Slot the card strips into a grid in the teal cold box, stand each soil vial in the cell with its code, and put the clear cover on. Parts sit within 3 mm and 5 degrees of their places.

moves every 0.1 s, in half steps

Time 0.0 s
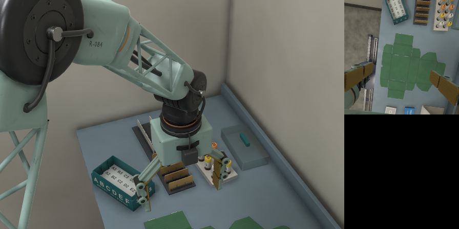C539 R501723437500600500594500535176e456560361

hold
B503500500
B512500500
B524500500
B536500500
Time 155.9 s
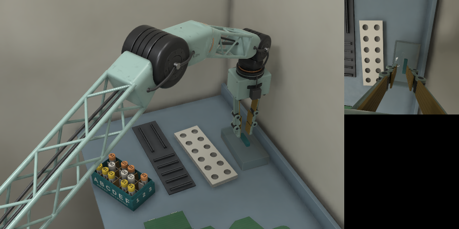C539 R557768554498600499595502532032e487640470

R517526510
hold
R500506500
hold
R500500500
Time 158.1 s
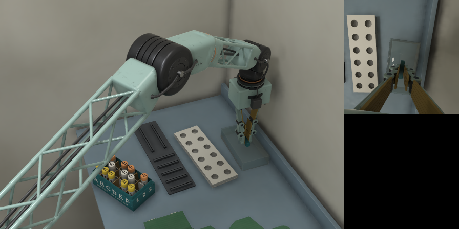C539 R558778555500600500595500532013e489646471

R500450500
R500416500
R495402496
R476400489500498500500
R451414482500494500500
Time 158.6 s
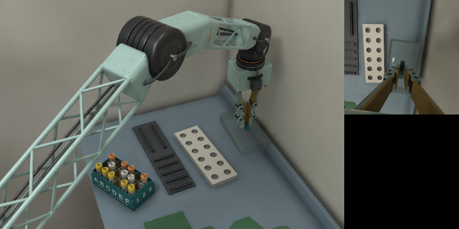C539 R555757553501600501594499533013e485633467

R425444470497488500500
R407474461496486502500
R398494460496486502500
R397496458498486503500
R397498458498484503500
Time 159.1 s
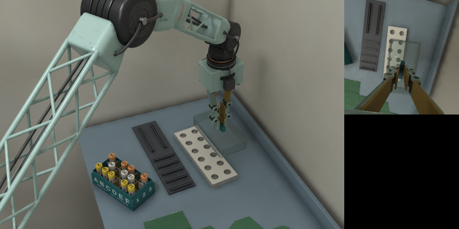C539 R530751543502600502590498545013e471608461

R398498457496484505500
R399498458496484505500
R398498460496486505500
R398498460496486502500
R397498458496486502500
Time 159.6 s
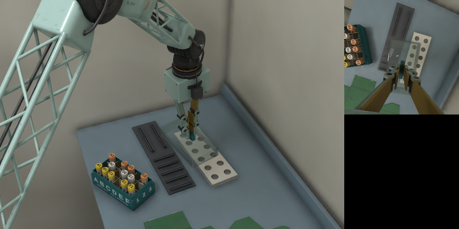C539 R504751532502600501583498556013e456592455

R398500460498484503500
R398500460496484505500
R399498458496486505500
R399498458498486503500
R398498457498484503500
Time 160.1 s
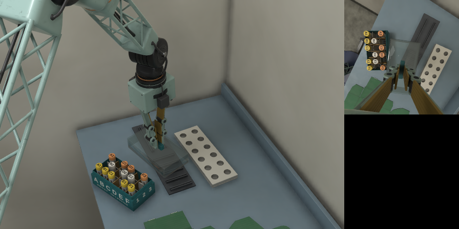C539 R478751521502600502574498567013e442580450

R397500458498484503500
R400500461498486503500
R404500461498486503500
R418502467496488505500
R436506475496490505500
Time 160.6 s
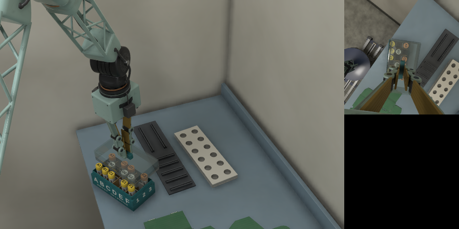C539 R453752511501600501565498576013e428572446

R463512485
R485516497
R497512500499500502500
hold
R500498500
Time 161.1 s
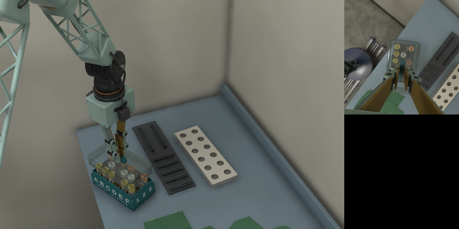C539 R450754510500600500564500577013e427572447

hold
hold
hold
R502512501
R502524501
R500532500
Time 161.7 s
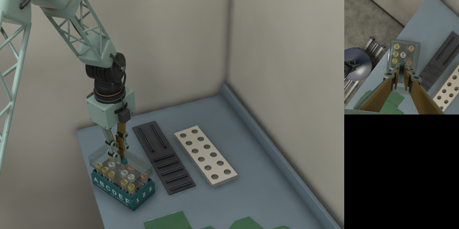C539 R450757510500600500564500577013e427574449

R498530499
R500532500
R500530500
R500524500
R500518500
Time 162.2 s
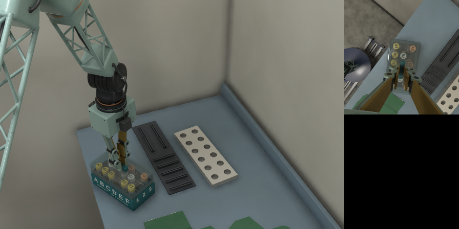C539 R450764510500600500564500577013e429578454

R500510500
hold
hold
R500502500500500500537
hold
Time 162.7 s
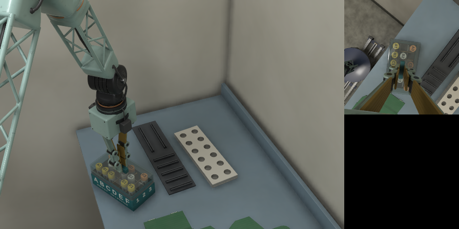C539 R450766510500600500564500577016e429579454

hold
hold
hold
hold
R500488500
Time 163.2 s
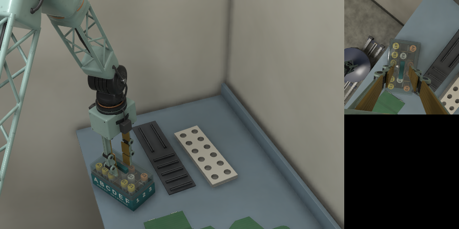C539 R450766510500600500564500577050e429579455

R500466500
R500438500
R500418500
R500414500
R498422499
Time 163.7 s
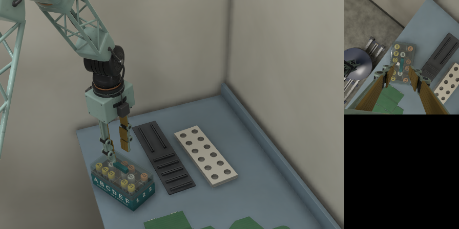C539 R450748510500600501564499577050e425570444

R500444500
R502464501
R502482501
hold
hold
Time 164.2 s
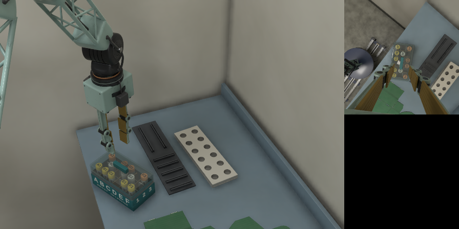C539 R450741510500600500564500577050e423566439

hold
R500500500
hold
hold
hold
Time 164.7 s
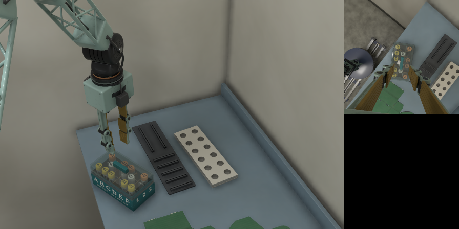C539 R450741510500600500564500577050e423566439

hold
hold
hold
hold
hold
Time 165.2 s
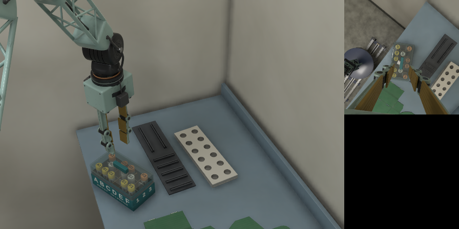C539 R450741510500600500564500577050e423566439

done
